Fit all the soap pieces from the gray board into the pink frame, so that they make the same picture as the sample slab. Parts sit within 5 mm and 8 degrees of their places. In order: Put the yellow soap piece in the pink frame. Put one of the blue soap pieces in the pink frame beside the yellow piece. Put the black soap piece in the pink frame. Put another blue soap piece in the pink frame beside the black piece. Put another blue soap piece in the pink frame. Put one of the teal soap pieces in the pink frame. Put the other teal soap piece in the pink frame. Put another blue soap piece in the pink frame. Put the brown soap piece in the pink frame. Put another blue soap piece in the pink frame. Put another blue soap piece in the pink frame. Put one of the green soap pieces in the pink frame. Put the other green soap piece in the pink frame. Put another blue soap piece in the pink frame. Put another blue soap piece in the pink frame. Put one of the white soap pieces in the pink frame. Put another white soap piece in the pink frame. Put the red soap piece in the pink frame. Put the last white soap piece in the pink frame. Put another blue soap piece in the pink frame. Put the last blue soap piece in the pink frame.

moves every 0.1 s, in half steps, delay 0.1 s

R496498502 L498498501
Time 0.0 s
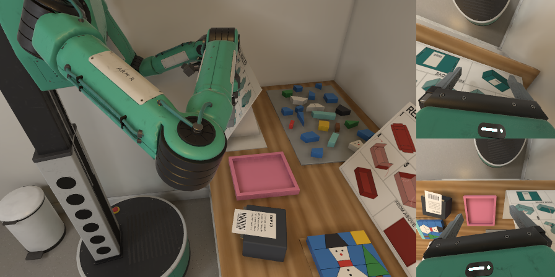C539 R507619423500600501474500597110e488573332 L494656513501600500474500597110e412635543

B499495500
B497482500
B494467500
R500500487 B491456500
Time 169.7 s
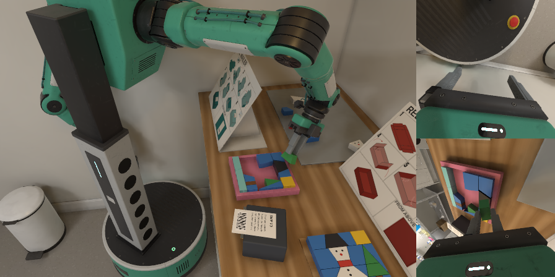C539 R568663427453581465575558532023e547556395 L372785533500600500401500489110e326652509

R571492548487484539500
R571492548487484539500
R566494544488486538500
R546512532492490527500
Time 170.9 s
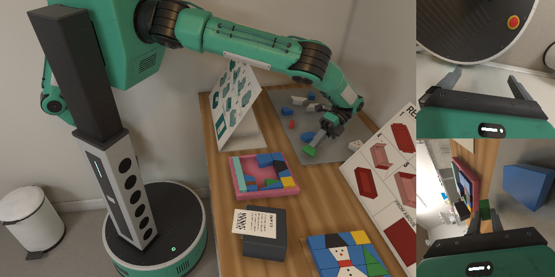C539 R587673440433555450544583533023e564583427 L372785533500600500401500489110e326652509

hold
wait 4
R496496497
hold
hold
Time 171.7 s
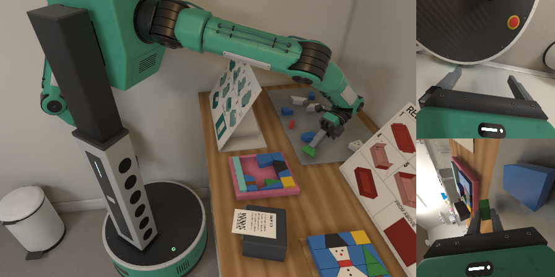C539 R587672439433555450544583533023e564583427 L372785533500600500401500489110e326652509

hold
R498504501
R497510499e506504515
R497512499e502502512
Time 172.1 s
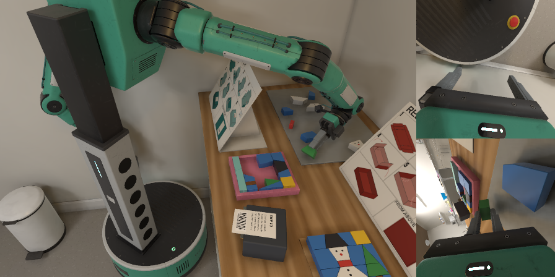C539 R587673439433555451544583533023e564583427 L372785533500600500401500489110e326652509

R498508501
R497506499
R497500499
hold
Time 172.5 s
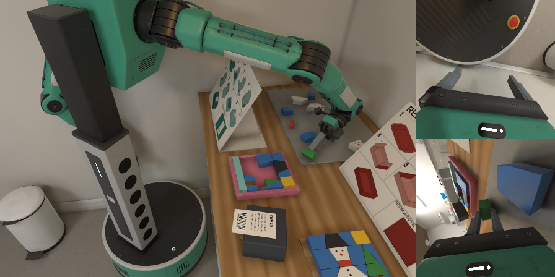C539 R587675439433555450544583533023e564584429 L372785533500600500401500489110e326652510

hold
hold
R497498499500500500510
R497498499500500500504
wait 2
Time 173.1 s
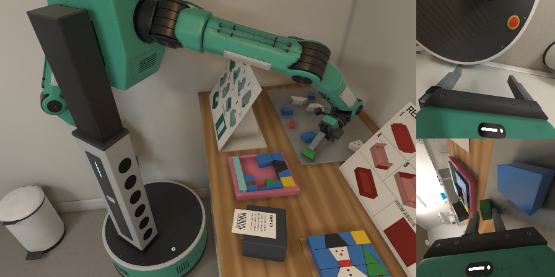C539 R587675439433555451544583533027e564584429 L372785533500600500401500489110e326652510

hold
hold
R502494504
R506490508
R509488509
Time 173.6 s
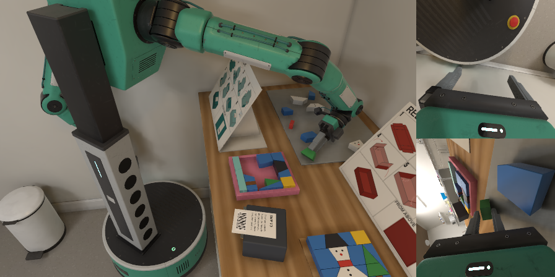C539 R588675440433555451544583533027e564584430 L372785533500600500401500489110e326652510

R508488507
R508488507
R508488507
R508490507
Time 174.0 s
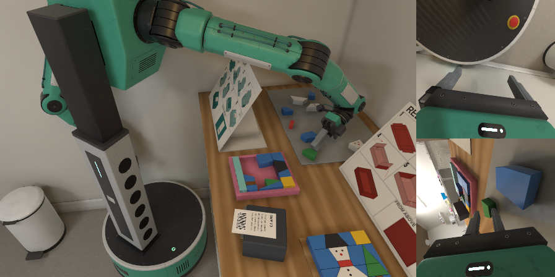C539 R590673442433555451544583533027e565584431 L372785533500600500401500489110e326652510

R506490508
R503492505
hold
hold
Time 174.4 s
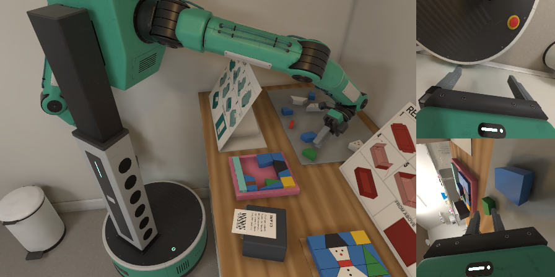C539 R592672443433555451544583533027e565584432 L372785533500600500401500489110e326652510

R497494499503500496500
R497492499505500493500
R498488501510500488500
R500484500511500483500
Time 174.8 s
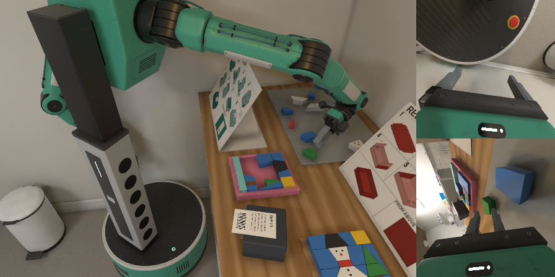C539 R592671443435559452547581535027e564581428 L372785533500600500401500489110e326652510

R501476502518500475500
R501472502523500467500
R495480496530500462500
R485496490534500457500
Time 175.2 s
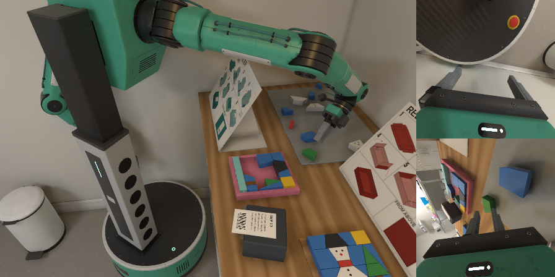C539 R592666443449577462562563546027e559570413 L372785533500600500401500489110e326652510

R481502485535500454500
R479502486533500455500
R483502489532500458500
R484502491528500463500e447458442
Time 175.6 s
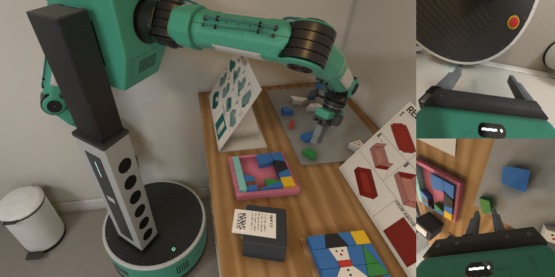C539 R589667441479596483577527558027e547556395 L372785532500600500401500489110e326652510

R486500491522500473500
R491498496517500480500
R494498497511500487500
R495498498507500492500
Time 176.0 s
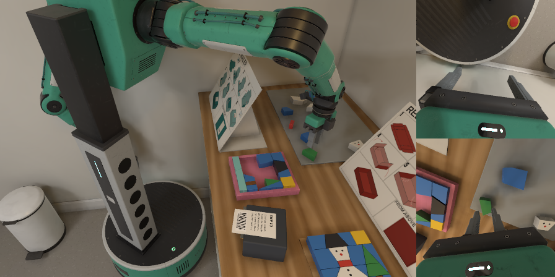C539 R587667439498600498580503560027e540551388 L372785533500600500401500489110e326652510

hold
hold
hold
hold
hold
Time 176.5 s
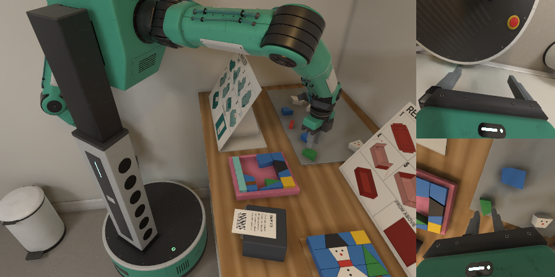C539 R587667439500600500580499560027e539550388 L372785533500600500401500489110e326652510

R497504499500500500511
R499510498
hold
R501500502
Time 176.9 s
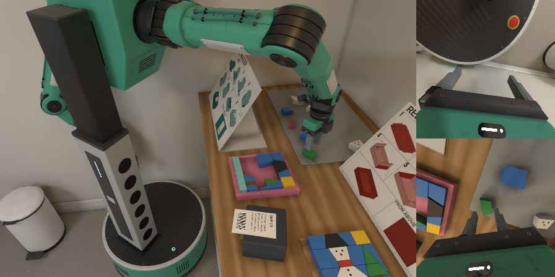C539 R587669439500600500580500560038e540551388 L372785533500600500401500489110e326652510

R499502503500502500500
R498506501
R498510501
R498512501
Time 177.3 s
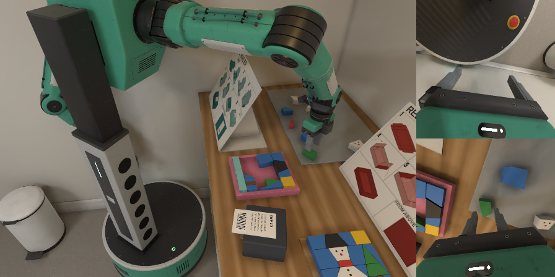C539 R587671439500600500581500559038e541552389 L372785533500600500401500489110e326652510

R498508501
hold
hold
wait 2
R498508501
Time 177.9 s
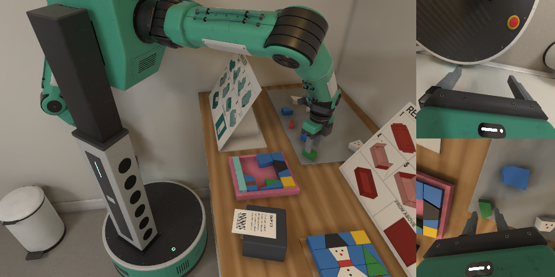C539 R587672439500600500580500559038e541552390 L372785533500600500401500489110e326652510

R498518501
R500518500
R497514499
R496508500
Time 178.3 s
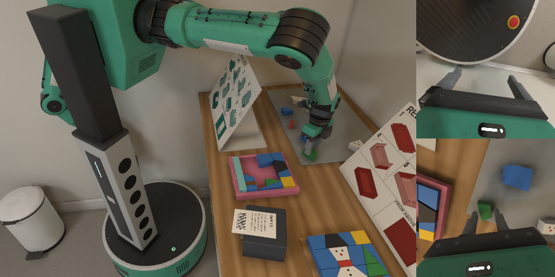C539 R587676439500600500580500559038e543553391 L372785533500600500401500489110e326652510

hold
hold
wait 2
R498498501500500500484
hold
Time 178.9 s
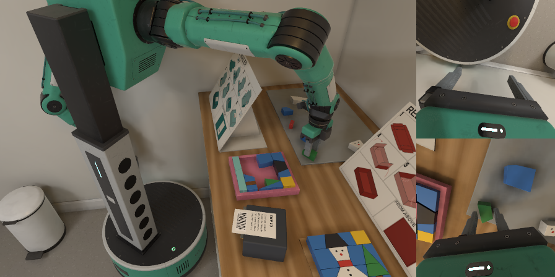C539 R587676439500600500580500559031e544554392 L372785533500600500401500489110e326652510

hold
hold
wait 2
R498466501
R497440499
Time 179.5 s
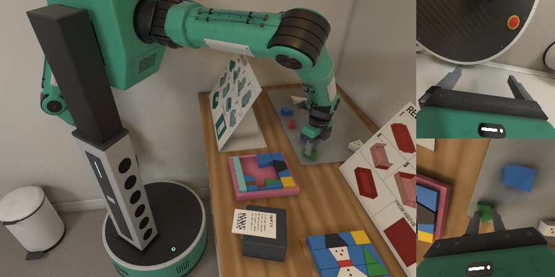C539 R587676439500600500580500559029e544554392 L372785533500600500401500489110e326652510

R491448496500502500500
R481466490
R465458476500506500500e458474468
R445442461500512500500e435460455
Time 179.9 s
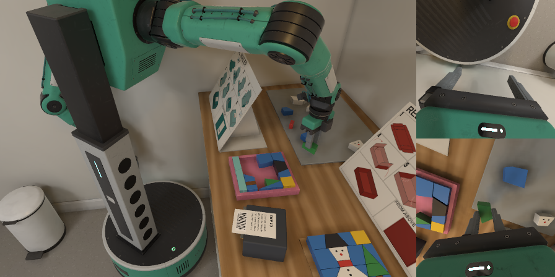C539 R583664436500600500582500557029e535547385 L372785533500600500401500489110e326652510

R423454444500520500500e427450457
R405482432500524500500e429450465
R398496427500528500500e427454469
R401498428498530501500e427456473
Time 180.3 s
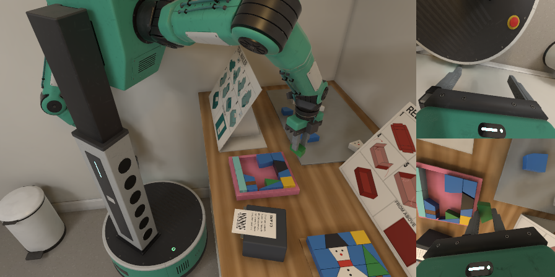C539 R565658422501600500591499542029e519536377 L372785532500600500401500489110e326652510

R397498430498534501500e423458475
R399502433500534500500e429464481
R410520446500532500500e449482484
R428538461501526502500e473506487
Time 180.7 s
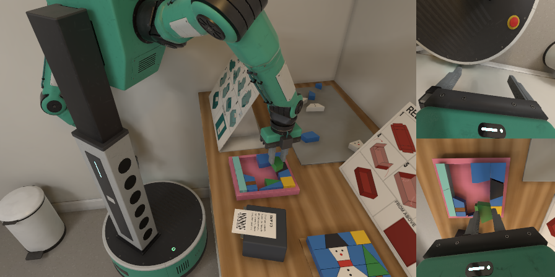C539 R544661408501600500598499519029e505529372 L372785532500600500401500489110e326652510

R449536477501518502500
R470524486498512501500
R483518493498506501500
R490514498500502500500
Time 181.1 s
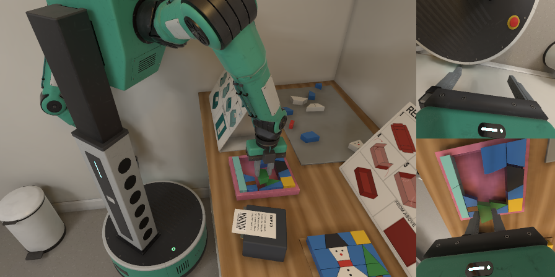C539 R536667404500600500600500509029e503532370 L372785532500600500401500489110e326652509

R496506500
hold
hold
R499498503
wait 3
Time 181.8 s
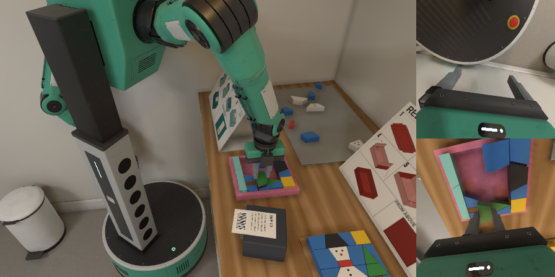C539 R536668404500600500600500509029e503533370 L372785532500600500401500489110e326652510

hold
hold
R499498503
hold
hold
hold
R499498503
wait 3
R500502500500502500500
R500506500500504500500
R499508503
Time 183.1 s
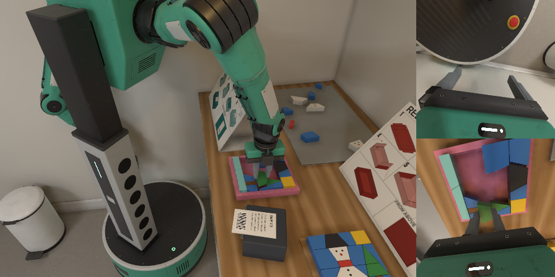C539 R536669404500600500600500508029e504534370 L372785532500600500401500489110e326652510

R499510503
R499514503
R498520501
R497518499
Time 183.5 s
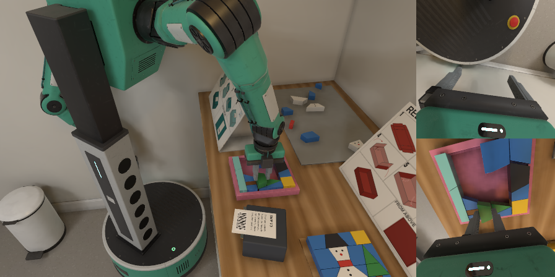C539 R536672405500600500600500507029e505537370 L372785532500600500401500489110e326652510

R497514499
R497508499
hold
R498500501
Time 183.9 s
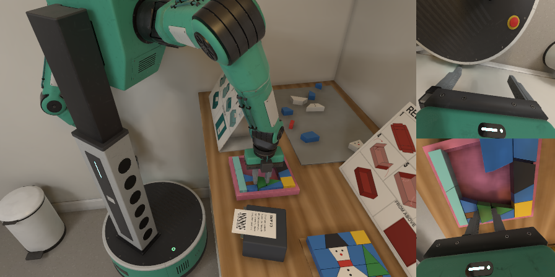C539 R536675404500600500600500507029e506539370 L372785532500600500401500489110e326652510

hold
hold
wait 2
R498498501500500500510
R498498501500500500506
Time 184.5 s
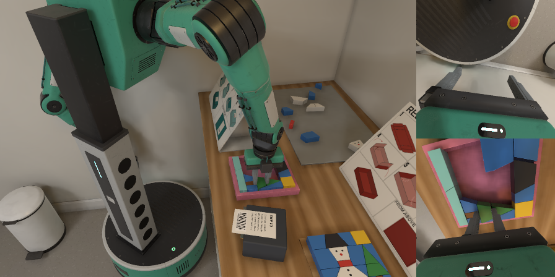C539 R536675404500600500600500507039e506539370 L372785532500600500401500489110e326652510

hold
hold
hold
hold
R498486501499500498503
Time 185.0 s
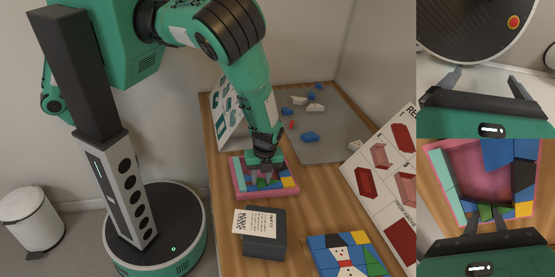C539 R536675404500600500600500507035e507539370 L372785532500600500401500489110e326652510

R501474502e484484499
R504470507e490482503
R513474516500502500500e500490504
R530484532e516504505
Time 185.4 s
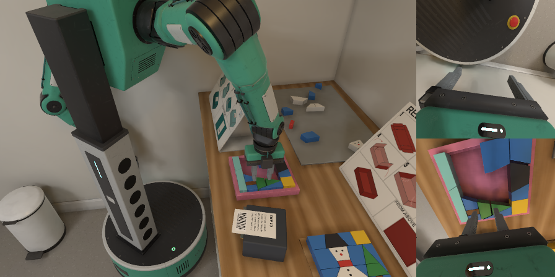C539 R537670405501600500600499506038e504535370 L372785532500600500401500489110e326652509

R548494552500504500500e536522508
R565498572500508500500e555536514
R578500588500508500500e570542522
R583498596500508500500e577550530
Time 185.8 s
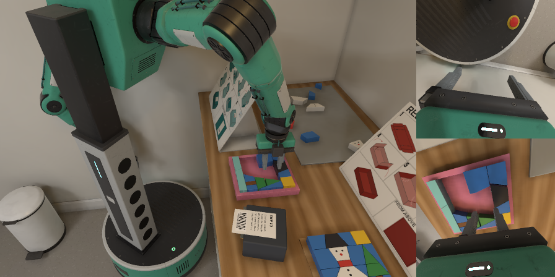C539 R551669419500600500600500502038e515542373 L372785532500600500401500489110e326652509

R582498599500508500500e577550534
R577498602500508500500e578548540
R574498601499510498500e577548547
R572498602499510498500e576544555
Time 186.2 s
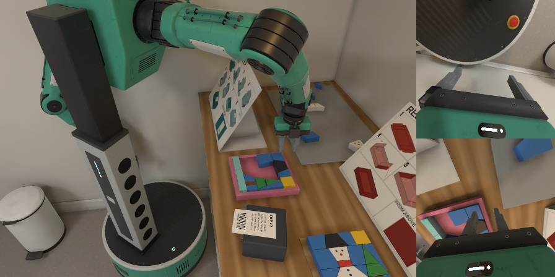C539 R566669438500600500600500496038e528550379 L372785533500600500401500489110e326652510

R570498606500508500500e576544562
R566498608500508500500e571542566
R564496609501508497500
R562498608501508497500
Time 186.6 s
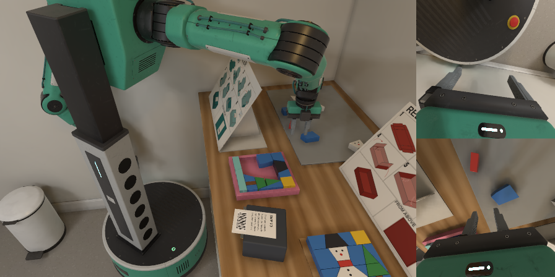C539 R583669464500600500599500489038e548561396 L372785533500600500401500489110e326652510

R561498610499508498500
R557498612500508500500
R555496613502508499500
R553496612501510497500
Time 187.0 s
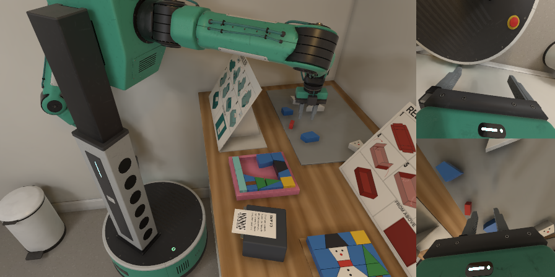C539 R594669485499600500599501483038e558567410 L372785533500600500401500489110e326652510

R551496613499510498500
R547496615499508498500e537524612
R547498615501508497500e529518614
R546496616501508497500e522520618
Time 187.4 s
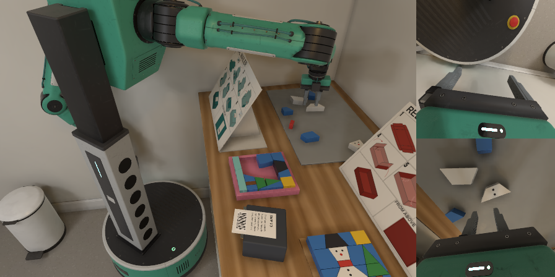C539 R607669514500600500597500476038e568574439 L372785533500600499401500489110e326652510

R543498611502508499500e515524619
R534498595500506500500
R527496576499506498500
R518500551501504497500
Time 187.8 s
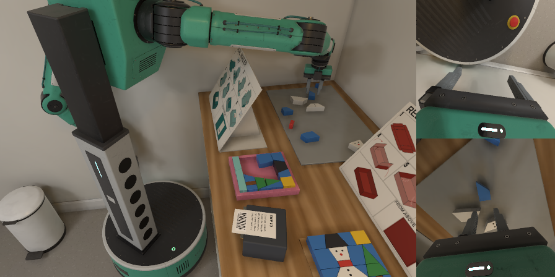C539 R615669533499600500596501471038e570578457 L372785533500600499401500489110e326652509

R511506530501502497500
R506512515
R501512506
R497506504
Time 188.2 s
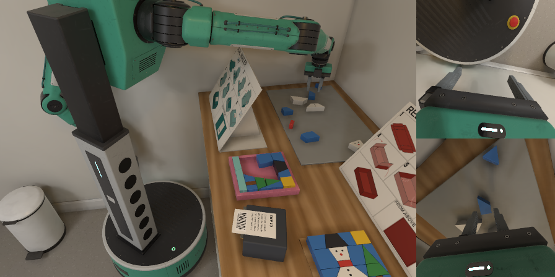C539 R617671540500600500595500470038e569580468 L372785533500600500401500489110e326652509

hold
hold
hold
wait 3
R497496495
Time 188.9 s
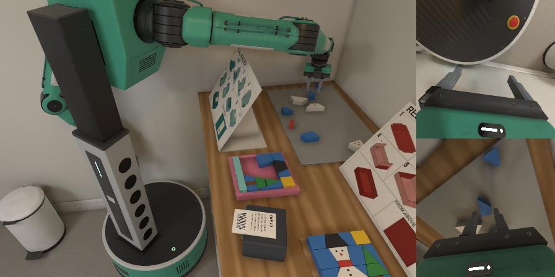C539 R617671540500600500595500470038e569581468 L372785533500600500401500489110e326652509

hold
hold
hold
R496506500
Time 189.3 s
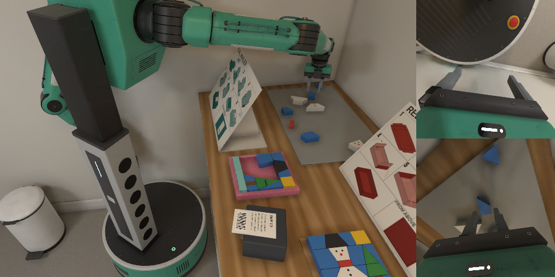C539 R617671539500600500595500470038e569581468 L372785533500600500401500489110e326652509

R496516497
R496518497500498500500
R497514499
R497506499
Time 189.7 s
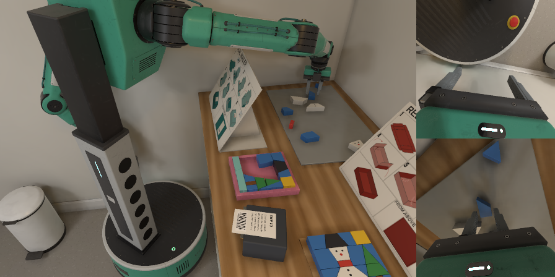C539 R617675539500600500596500470038e569582468 L372785533500600500401500489110e326652509

R497500499
hold
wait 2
R497496499500500500485
hold
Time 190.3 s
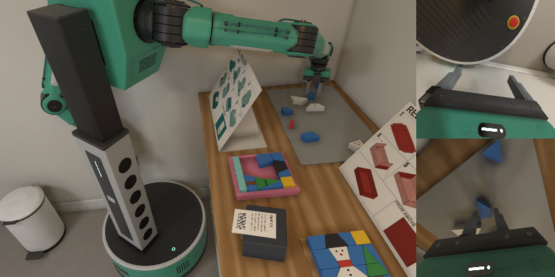C539 R617676539500600500596500470035e569583469 L372785533500600500401500489110e326652509

hold
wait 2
R498498501500500500493
R498498501500500500504
hold
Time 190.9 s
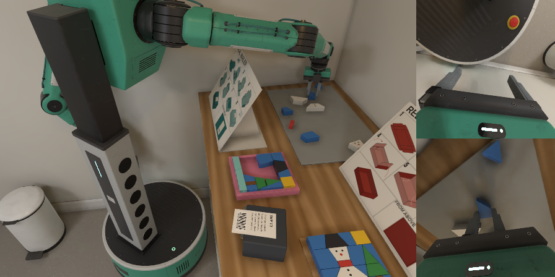C539 R617676539500600500596500470029e569583469 L372785533500600500401500489110e326652509

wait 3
R497466499
R496440497
R495444491502506499500
R491470480500512500500
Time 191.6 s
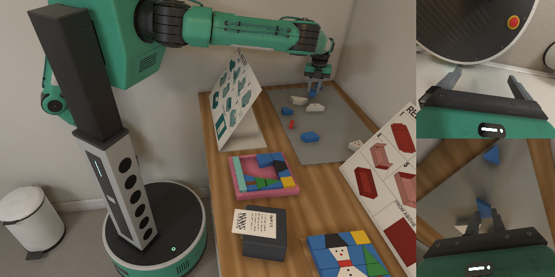C539 R617668539500600500595500470029e570579465 L372785533500600500401500489110e326652509

R491484457500522500500
R487488432500536500500
R478490403500552500500
R468494384500564500500
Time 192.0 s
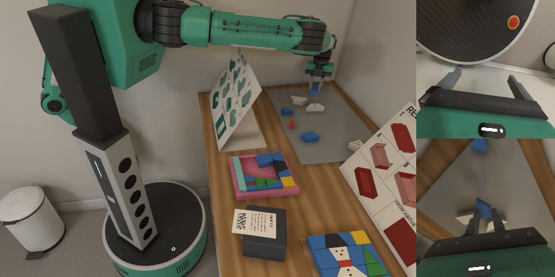C539 R615665528500600500587500450029e570576450 L372785533500600499401500489110e326652509

R464496376500568500500
R460498377500568500500
R455498381498568501500
R451498381498570501500
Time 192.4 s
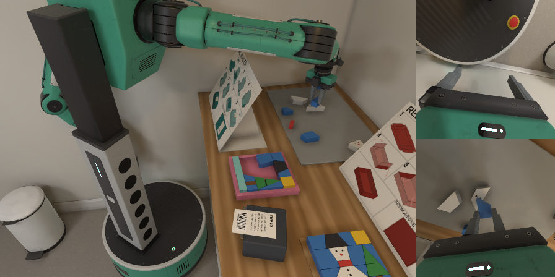C539 R608665501501600500552500414029e564571425 L372785532500600500401500489110e326652509

R447498383500570500500
R443498383500568500500
R436496387500568500500
R431496392500568500500e440470412
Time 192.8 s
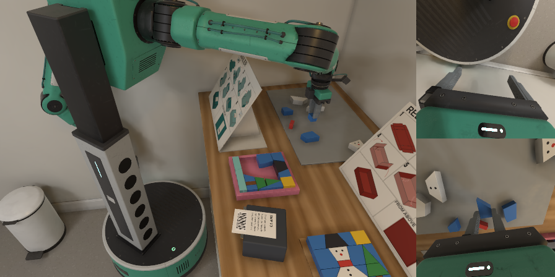C539 R596665476501600500502500400029e553564403 L372785533500600500401500489110e326652510

R424498395500568500500e432470414
R417498399498570501500e429470422
R412498406498570501500e426468428
R407498414500568500500
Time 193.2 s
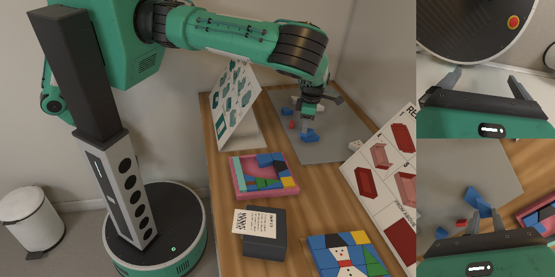C539 R580665453501600500452500412029e538557386 L372785533500600500401500489110e326652509

R399498420500568500500
R391498431500570500500e419466446
R384498448500568500500e420476452
R380498462500566500500e425480461
